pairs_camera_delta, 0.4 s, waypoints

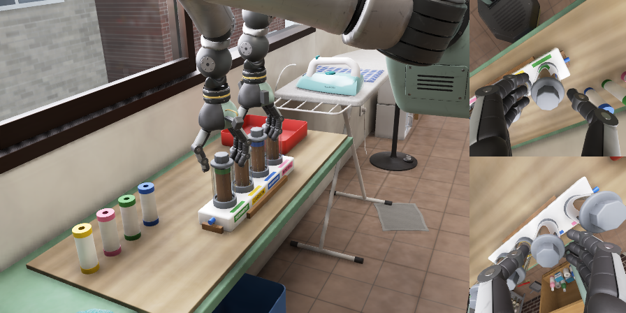R 59 -54 1233, 6 92 39, 89 -22 39, 65, tips 0 -41 144, 23 39 146, 0 42 147, -23 39 146. L -30 10 1091, 6 92 39, -89 23 -39, 66, tips 0 42 145, 23 -39 146, 0 -42 147, -23 -39 147. Base. Camera 1424, -6 -92 -39

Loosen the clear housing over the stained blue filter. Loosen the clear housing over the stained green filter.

R: position x=+0 y=+0 z=+2 rotation rx=+2.8 ry=+46.9 rz=+20.1 grip=-3 thumb thumb_x=+0 thumb_y=+0 thumb_z=+0 index index_x=+0 index_y=+0 index_z=+1 middle middle_x=+0 middle_y=-3 middle_z=+0 ring ring_x=+0 ring_y=+1 ring_z=+1 | L: position x=+0 y=+0 z=+1 rotation rx=+2.9 ry=+46.9 rz=+20.0 grip=-4 thumb thumb_x=+0 thumb_y=+0 thumb_z=+0 index index_x=+0 index_y=-1 index_z=+0 middle middle_x=+0 middle_y=+2 middle_z=+0 ring ring_x=+0 ring_y=-1 ring_z=+0 | base forward=+0 left=+0 turn_left=+0.0
